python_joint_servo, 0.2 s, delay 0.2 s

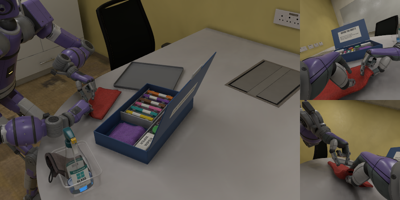R joints 61 49 -52 100 -42 34 107, 461 -34 25, -1 73 -68, 44 62 65, 0, tips 16 39 123, 18 56 125, 7 45 63, -11 43 56. L joints 67 38 -70 139 -8 -84 88, 444 19 54, 33 -31 -89, -94 -8 -32, 10, tips 15 -29 124, 15 -64 125, 6 -43 71, -10 -41 66. Torso joints 320. Base. Camera 1138 -1020 847, -29 78 -56, 95 32 -4
right.servo_j([1.060, 0.850, -0.914, 1.744, -0.737, 0.598, 1.873])
right.gripper.move(0.000)
right.move_thumb(0.016, 0.039, 0.123)
right.move_index(0.018, 0.056, 0.125)
right.move_middle(0.007, 0.045, 0.063)
right.move_ring(-0.011, 0.043, 0.056)
left.servo_j([1.173, 0.667, -1.219, 2.421, -0.136, -1.472, 1.530])
left.gripper.move(0.010)
left.move_thumb(0.015, -0.029, 0.124)
left.move_index(0.015, -0.064, 0.125)
left.move_middle(0.006, -0.043, 0.071)
left.move_ring(-0.010, -0.041, 0.066)
torso.move(0.320)
base.move(0.000, 0.000, 0.000)

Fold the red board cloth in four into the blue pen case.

right.move_thumb(0.017, 0.054, 0.118)
right.move_index(0.019, 0.041, 0.119)
right.move_ring(-0.011, 0.043, 0.055)
left.servo_j([1.211, 0.680, -1.165, 2.465, -0.043, -1.509, 1.496])
left.gripper.move(0.016)
left.move_thumb(0.015, -0.025, 0.124)
left.move_index(0.015, -0.069, 0.125)
left.move_middle(0.006, -0.043, 0.074)
